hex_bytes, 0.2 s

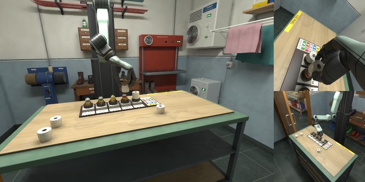R -70 163 721, 1 100 0, 100 -1 3, 33, tips 19 29 148, 31 80 150, 8 82 149, -14 52 68. Base. Camera 300, 0 27 96, 100 2 0

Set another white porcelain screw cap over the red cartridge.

7EA7BD829800800800D6D800800800800800800800800800800800800800800800
